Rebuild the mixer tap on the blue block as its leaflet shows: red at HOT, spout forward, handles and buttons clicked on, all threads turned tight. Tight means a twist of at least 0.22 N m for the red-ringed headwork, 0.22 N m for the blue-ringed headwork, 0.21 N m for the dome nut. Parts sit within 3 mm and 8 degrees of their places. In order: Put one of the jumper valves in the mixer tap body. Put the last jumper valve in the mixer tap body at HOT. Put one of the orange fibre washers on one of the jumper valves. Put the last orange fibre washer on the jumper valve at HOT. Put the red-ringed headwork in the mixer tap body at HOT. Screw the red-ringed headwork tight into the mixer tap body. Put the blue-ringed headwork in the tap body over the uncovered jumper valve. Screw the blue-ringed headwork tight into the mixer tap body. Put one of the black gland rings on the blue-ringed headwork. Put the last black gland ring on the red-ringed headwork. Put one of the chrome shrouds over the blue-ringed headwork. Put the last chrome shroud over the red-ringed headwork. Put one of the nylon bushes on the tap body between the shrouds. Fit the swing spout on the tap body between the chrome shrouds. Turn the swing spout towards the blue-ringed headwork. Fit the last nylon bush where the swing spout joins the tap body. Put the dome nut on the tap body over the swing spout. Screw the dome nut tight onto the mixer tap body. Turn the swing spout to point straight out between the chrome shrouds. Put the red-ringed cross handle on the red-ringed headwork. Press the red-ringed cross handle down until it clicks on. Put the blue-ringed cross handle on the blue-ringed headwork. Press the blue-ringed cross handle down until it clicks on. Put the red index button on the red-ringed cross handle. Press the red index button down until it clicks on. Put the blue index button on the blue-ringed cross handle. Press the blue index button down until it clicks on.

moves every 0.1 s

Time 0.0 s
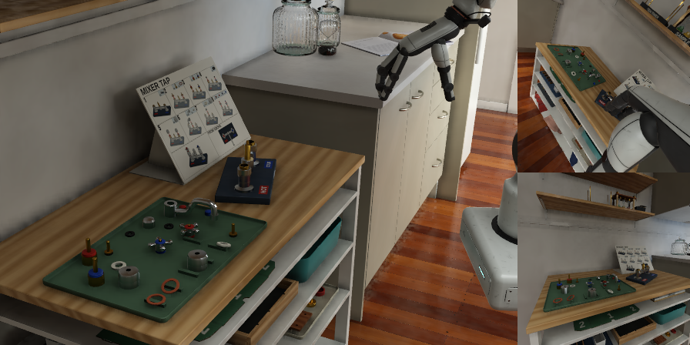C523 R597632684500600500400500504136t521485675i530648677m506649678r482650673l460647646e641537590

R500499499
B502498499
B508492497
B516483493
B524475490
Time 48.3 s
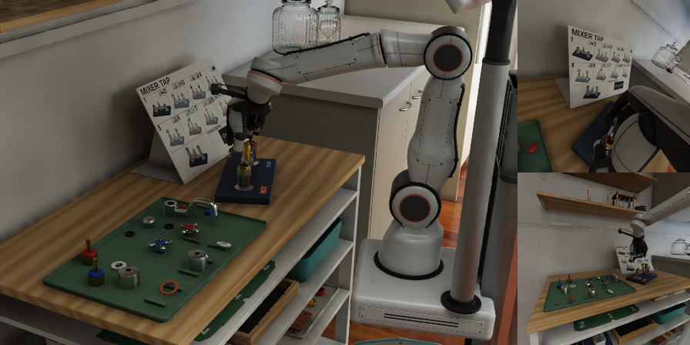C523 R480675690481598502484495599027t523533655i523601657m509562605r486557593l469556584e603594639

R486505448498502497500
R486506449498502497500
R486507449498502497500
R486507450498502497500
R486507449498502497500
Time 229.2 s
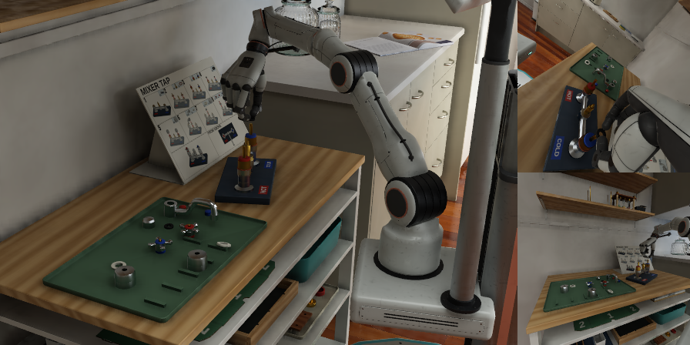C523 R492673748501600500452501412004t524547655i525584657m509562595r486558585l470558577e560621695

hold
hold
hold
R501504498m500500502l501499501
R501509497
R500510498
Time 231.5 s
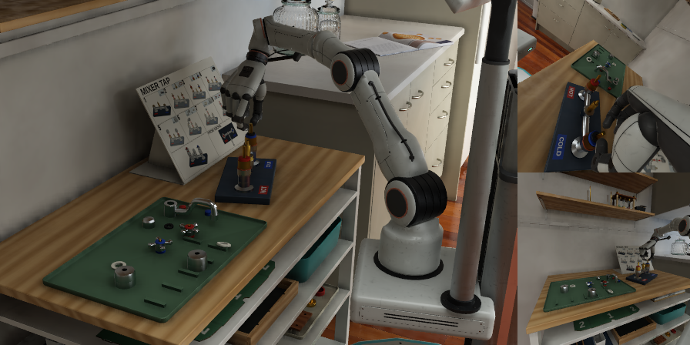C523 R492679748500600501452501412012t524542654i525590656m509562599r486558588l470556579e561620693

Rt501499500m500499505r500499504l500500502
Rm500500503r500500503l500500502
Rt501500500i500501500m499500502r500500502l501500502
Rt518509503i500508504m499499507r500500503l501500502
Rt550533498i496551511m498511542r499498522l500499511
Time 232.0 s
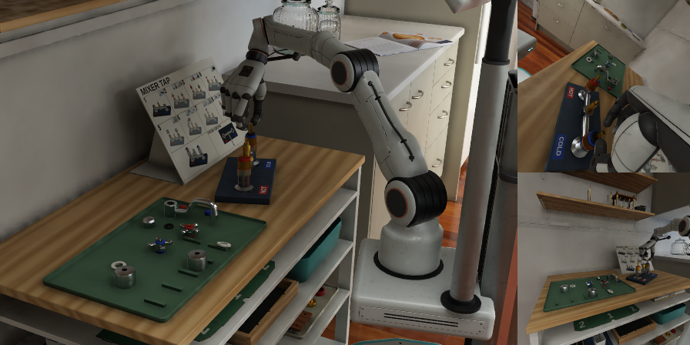C523 R492679748501600500452501412013t528543656i524594658m509561606r486557593l470556582e560620694

Rt564558482i501587498m496571573r495534567l495510542
Rt549574462i511591478m498635546r487607568l483556563
Rt508575451i515558472m499634500r490647517l468605534
Rt488550465i512524482l477600499
R501499499t487523484i505504496r501535482l487553482
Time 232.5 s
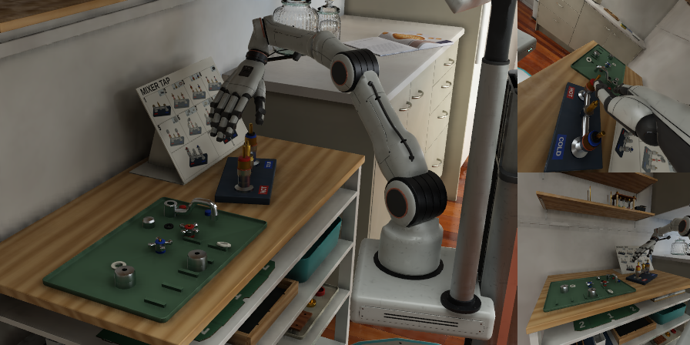C523 R491679748501600500452501412042t589640609i536701641m506705657r475695649l442652639e560620694

Rt494502502i497486513m500499500r501501499l499513491
Rt497479514i487445536m499446525r501469520l501493506
Rt484459519i486401539m500378506r505400514l512446519
Rt468442510i494387519m503369455r509368465l524400492
Rt455439493i500426502m504416428r509401429l525408454
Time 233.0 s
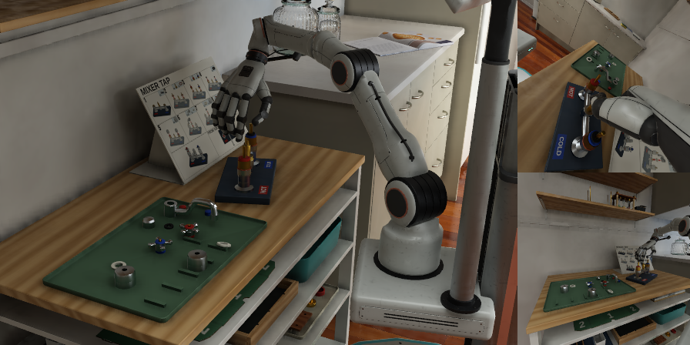C523 R492679748501600501452501412000t565606625i523604683m506588658r481593660l460606647e561620693

Rt469459492i501470496r505464436l508448442
Rt481478493r501496473l506488465
Rt493496496i500492498m500499496r500500492l504499490
Rt496497497i501490497l502501494
R502498500i501488497l502501495
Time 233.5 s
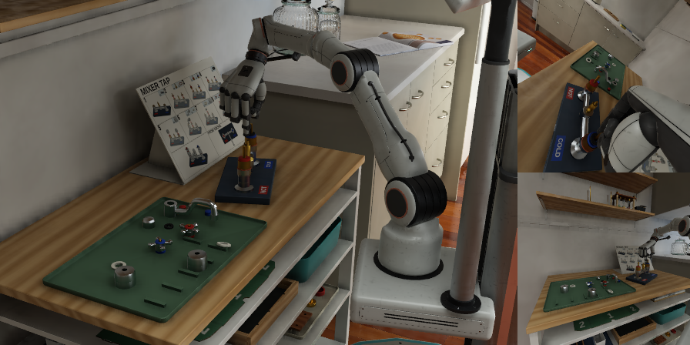C523 R491679747501600500452500412000t531565614i523579680m509562606r486557594l468554589e560620693

R501490499i502487496
R499481496i502486496
R492480482i502488496
R484483467i502487495
R478490457500499500500i501496499
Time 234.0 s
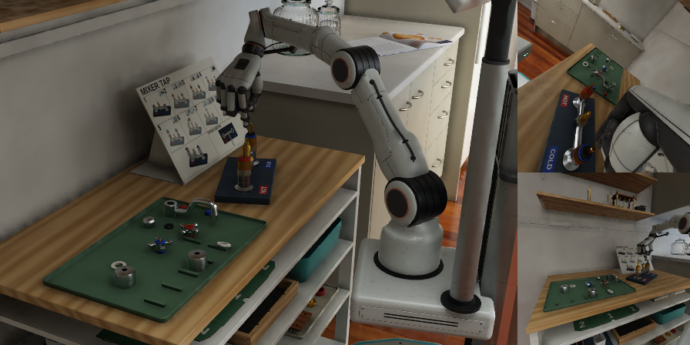C523 R488672740501600500452501412000t530563614i526562674m509562606r486557594l469555585e560616689

R477496454500499500500i500502501
R476500453
R476502453i499504502
R476504454500499501500i499504501
R476505454
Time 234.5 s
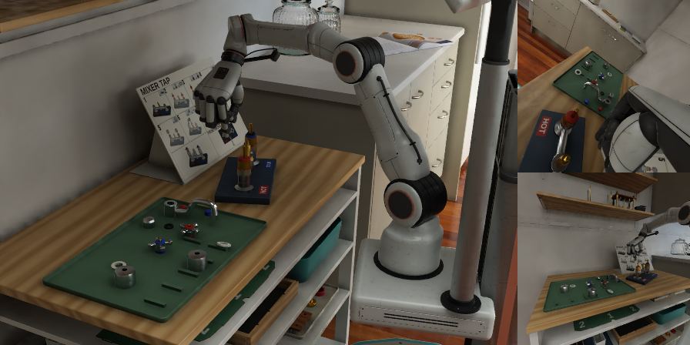C523 R475673714501600501453502412000t530563614i525566676m509562606r486557594l469555585e560608675

R476507454
R477508455
R477509455
R477511455499499501500
R477512456
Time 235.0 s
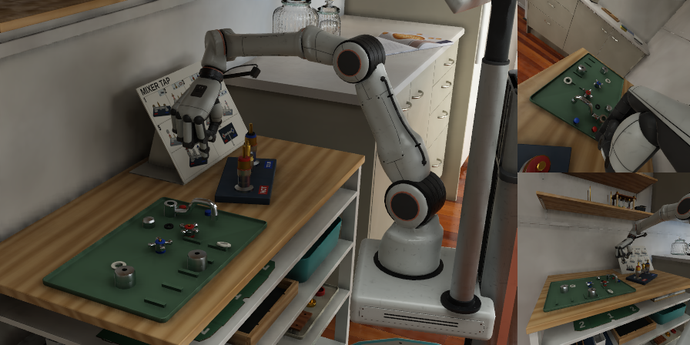C523 R462678689502600501454502411000t530562614i525565676m509562606r486557594l469555585e559605665

R477513456
R478514456
R477516456500499502500
R478518458
R479520460
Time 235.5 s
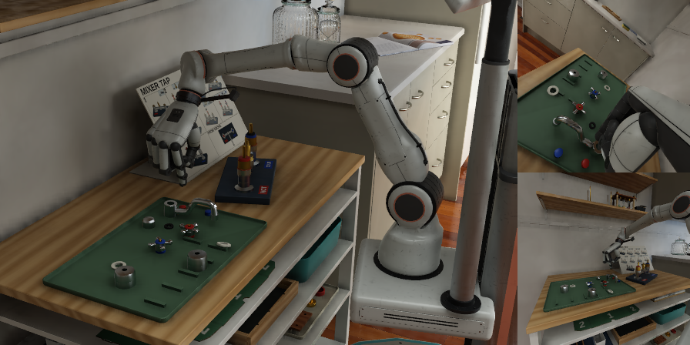C523 R450687665502600501455502411000t530562614i525565676m509562606r486557594l469555585e554606658

R482522465
R485523472
R491522483
R497519493
R500512499
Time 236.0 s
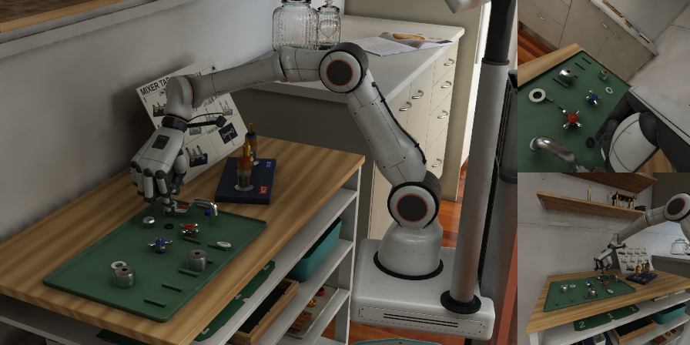C523 R444699652501600501455501411000t530562614i525565676m509562606r486557594l469555585e549608655

hold
hold
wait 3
R501499501
hold
hold
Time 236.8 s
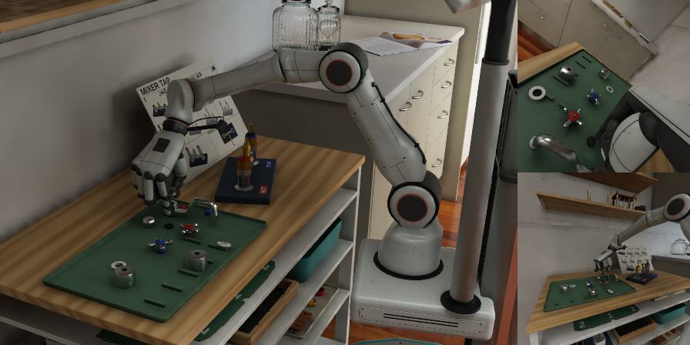C523 R444700652500600501455501411000t530562614i525565676m509562606r486557594l469555585e549608655

hold
R500509501
R499518501
R500518500
R500512499
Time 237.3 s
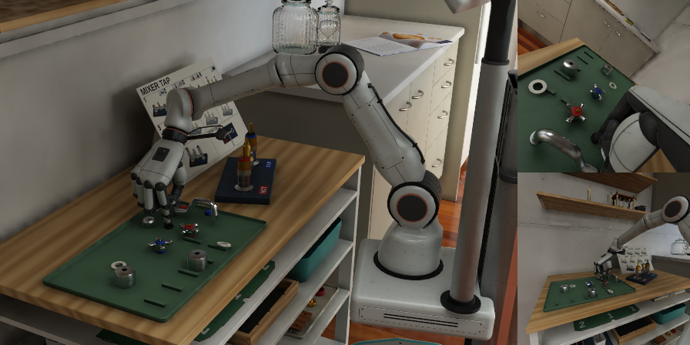C523 R443706652501600500455501411000t530562614i525565676m509562606r486557594l469555585e547609656

R498505496
R496503493500499500500i499503501
R495503491
R495503490
R496503491
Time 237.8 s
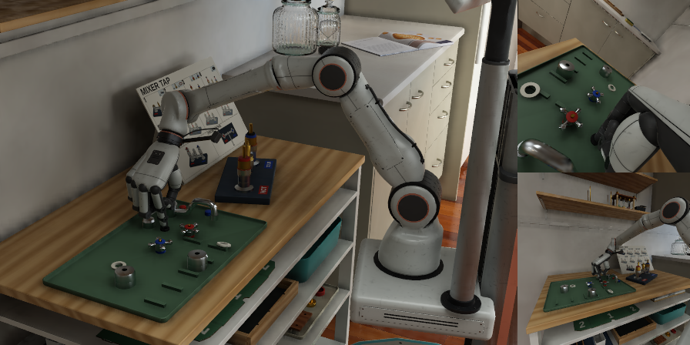C523 R440706648501600500456500410000t530562614i525563675m509562606r486557594l469555585e545610655

R496502492i499505502
R498498495i499506502
R500492498i499507502
R501483500i499506502
R501477500i500501500
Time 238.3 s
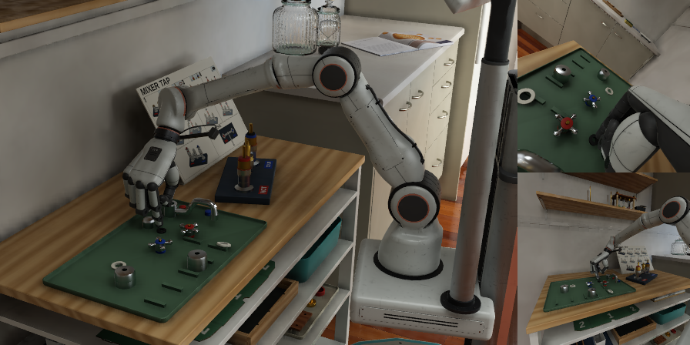C523 R439702646500600500456500410000t530563614i524571678m509562606r486557594l469555585e545610654

R501478500i500498500
R501483500
R500491500i500498500
hold
Ri500499500
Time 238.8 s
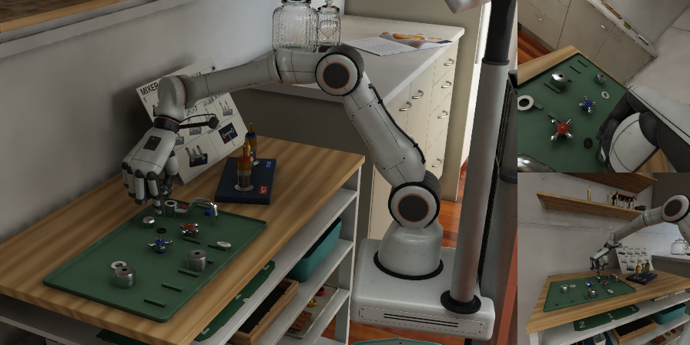C523 R439696646500600500456500410000t530563614i525567676m509562606r486557594l469555585e547609654

R501499500
hold
Rt499500511i498513503
Rt497489541i496538506
Rt494455560i497561503
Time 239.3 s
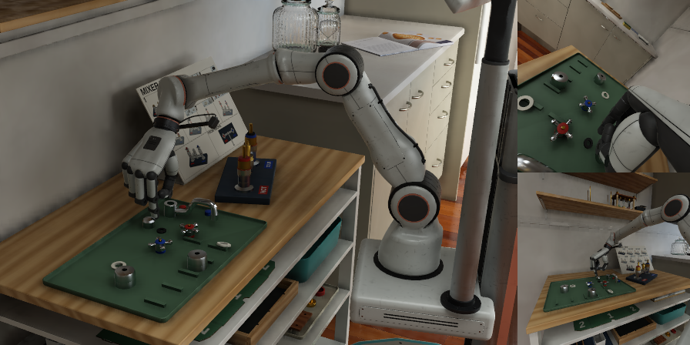C523 R439696646500600500456500410000t528559642i521593682m509562606r486557594l469555585e547609654

Rt493430547i497561497l501501500
Rt495438521i501544494
Rt498463501
Rt499485498l501500500
hold
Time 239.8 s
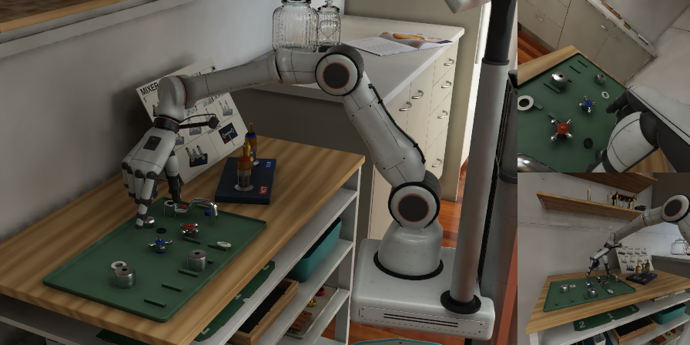C523 R439696646500600500456500410098t522485675i522647677m509562606r486557594l470555585e547609654

hold
R501498500t500504501i500497501
R501496500t500510501i500491501
R501495500t500515501i500488501
R501495501t500513500i500488500
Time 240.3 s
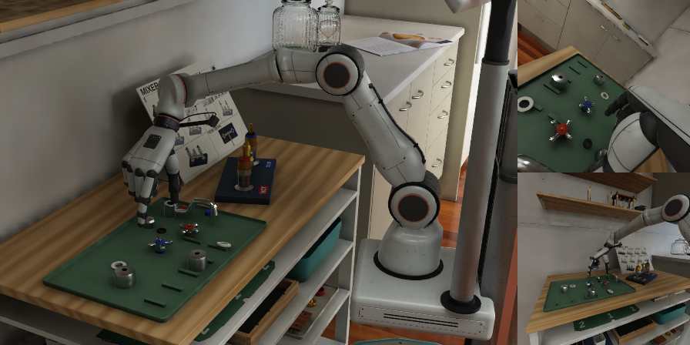C523 R439695646500600500456500410079t522498677i522635678m509562606r486557594l470555585e547609654

R501495501t499512500i499489500
R501494500t499512500i499488500
R501495500t500514500i500488500
Rt500512500i500489500
R501501501t501509499i500489495
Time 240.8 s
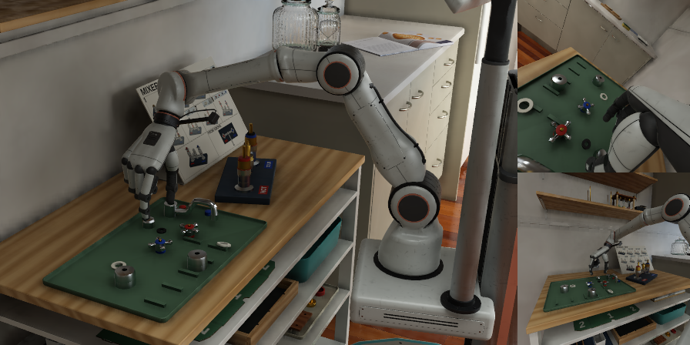C523 R439693646500600500456500410051t521517677i521617678m509562606r486557594l470555585e548608654

R501505501t500508494i500488488
R501507500t500510486i501488481
R501507500t500508486i502489484
R501506500t500503492i502490491
R501506501t502506490i502492497
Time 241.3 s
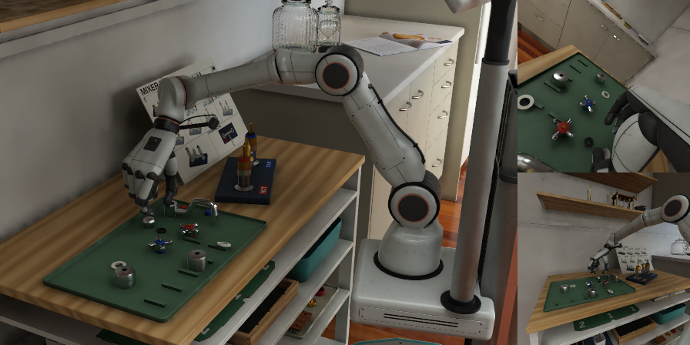C523 R439697646500600500456500410029t522528662i524597657m509562606r486557594l470555585e547609654

R501506500t502511492i500497499
R501506500500499500500t500503498i500497499
R501505500t501510498i502488495m500500497r500501497l500501497
R501505500t500499499i500498500m500501500r500501500l501500500
R501504500r500500501
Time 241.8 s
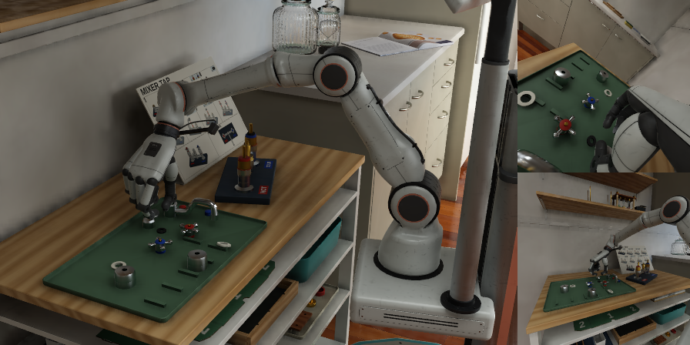C523 R439701646501600500456501410016t524538655i525590655m509562604r486558593l470556584e546610654

R501504501t501501500m500500502
R501503501t501509497i501493497m500500498r500500499l500500499
R501503500t501503500i500501500m500499500r500499500l500500499
R501503500i500502501m500500501r500500501l500500501
R501503500i499504502r500500501l500500501
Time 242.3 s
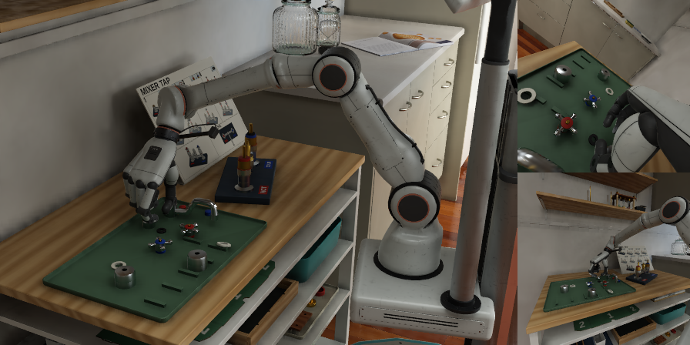C523 R439703646501600500457501410015t524540655i525592656m509561605r486557594l470555585e545610654

R501502500
R501502500
hold
hold
hold
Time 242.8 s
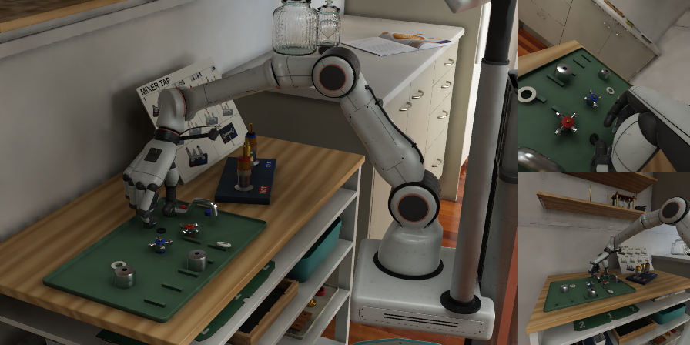C523 R439704646501600500457501410016t524540655i524593656m509562606r486557594l469555585e545610654

R501510500
R501521500
R501523500
R500515500
R501506500500500501500
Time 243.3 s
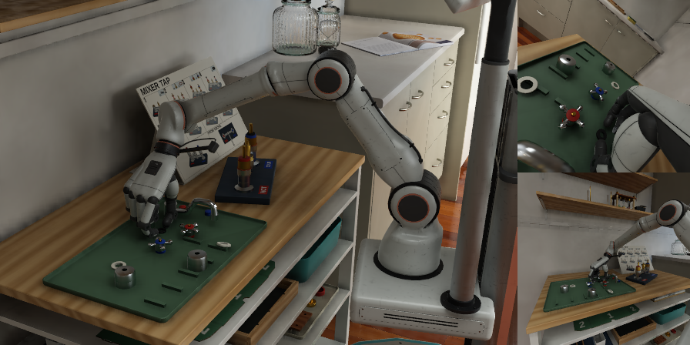C523 R439713646501600500456500410016t524540655i524592656m509562606r486557594l469555585e543612655

R501502500
hold
hold
Rt500508500i500496501
hold
Rt500506500
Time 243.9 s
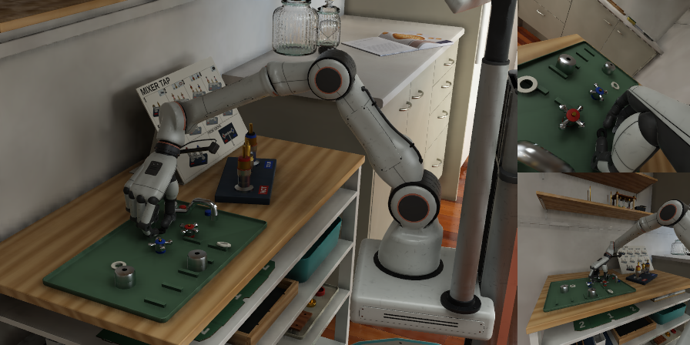C523 R439713646500600500456500410007t524547655i525589656m509562606r486557594l469555585e543612655

Ri501495501
hold
Rt500501500i501495500
Rt500499499i500500499
Rt500501498i500498498m500500496r500501497l501501497
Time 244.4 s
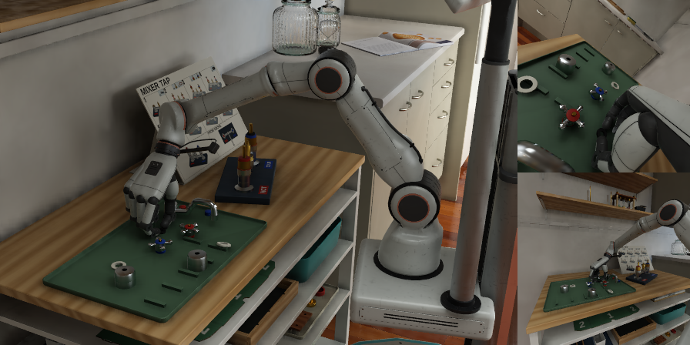C523 R439713646500600500456500410006t525547654i526586656m509562606r486557594l469555585e543612655

R501498501t500502498i500498499m500499495r500500496l501501496
R501493501t500503499i500497500r500500496
R501489500m500500495r500500496l501501496
R501487500i500497499m500500495r500500496
R501489500t500501500i500498499r500500496l500501497
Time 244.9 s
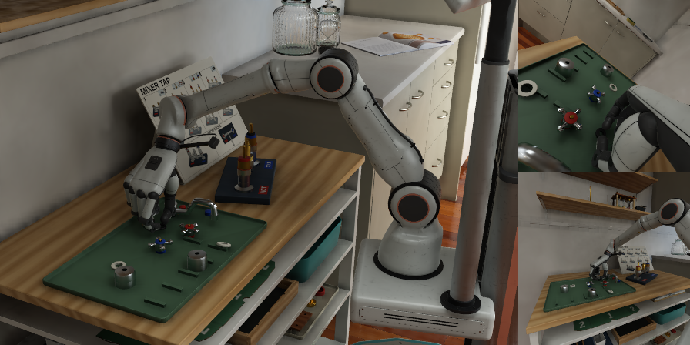C523 R439709646500600500456500410003t524548654i525584656m509561597r486557587l470557579e544611655

Rm500501497r500501497l500500497
Rl500500499
Rt500502500m500501500
Rr499501500
R502494501
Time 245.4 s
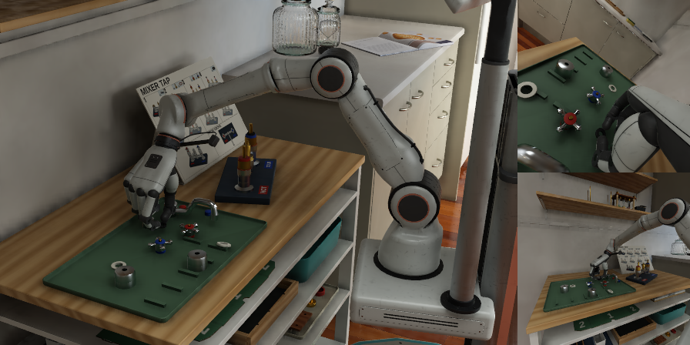C523 R439708646500600500457500410004t524548654i525584656m509562596r486558585l469557577e544611655

R504485503
R508475509
R514469516
R520467522500501500500
R525467526
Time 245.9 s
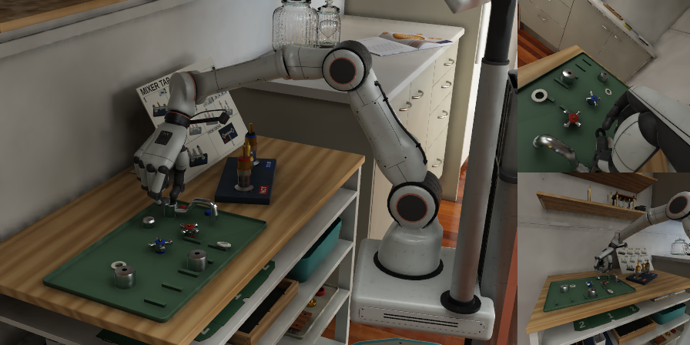C523 R446694654499600501456500410004t524548655i525584656m509562596r486558585l469557577e551607655

R527468528i500497500
R529470530500501499500t500503499
R529473531i500497499m500500499r500501499l501500499
R530474533500501498500t501504498i501496498m500501498r500501498l500500498
R530477533m500501497r500501497l500501498
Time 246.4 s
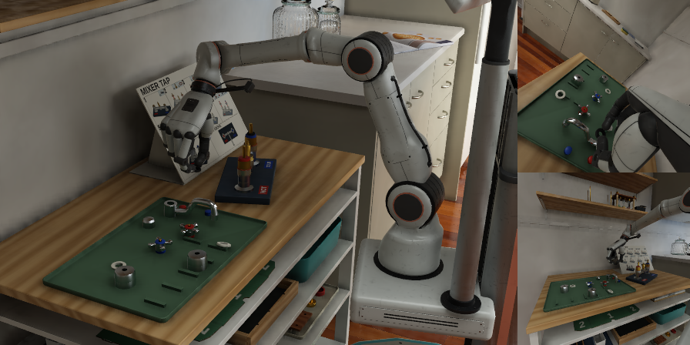C523 R461679671499600500454500411004t524548655i525584657m509563594r486559584l469558576e563601657

R532478533l500501498
R532479534500501499500m500500498r500501498
R533481535
R533484535500501498500
R533488535
